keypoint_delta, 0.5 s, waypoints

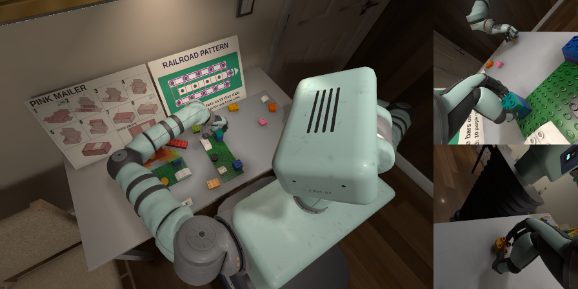R 362 777 494, 0 100 0, -52 0 -86, 16, tips 14 19 91, 14 57 91, 5 37 56. L 37 730 493, 0 100 0, -87 0 -49, 26, tips 12 -18 104, 18 -56 105, 4 -56 105. Base. Camera 798, 3 86 51, 100 -4 0

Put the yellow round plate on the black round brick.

R500476501492499487508499513t501507498i501493498m500501496 L500512501512499506486499492t503474492i499515495m500508498 B500500500
